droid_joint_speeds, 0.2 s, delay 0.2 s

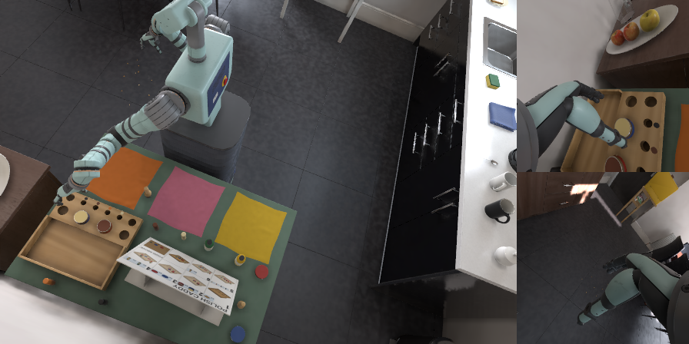R joints 9 13 2 132 65 -139 63, 380 -252 920, -16 0 -99, 99 0 -16, 81, tips 13 -10 103, 18 89 104, 3 90 105. L joints 43 9 87 126 32 -133 8, 261 587 980, 0 0 -100, -63 -77 0, 78, tips 13 6 105, 17 -85 106, 4 -85 105. Torso joints 298. Base. Camera -325 821 2214, -2 -45 -89, -93 -32 19

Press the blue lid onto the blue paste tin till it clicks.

[0.01, 0.00, 0.00, -0.01, 0.00, 0.00, 0.00, 0.00, 0.000, 0.000, 0.000, 0.000, 0.000, 0.000, 0.000, 0.000, 0.000, 0.00, 0.00, -0.01, -0.01, -0.01, 0.01, 0.00, 0.04, 0.000, 0.000, 0.000, 0.000, 0.000, 0.000, 0.000, 0.000, 0.000, 0.000, -0.236, 0.000, 0.00]
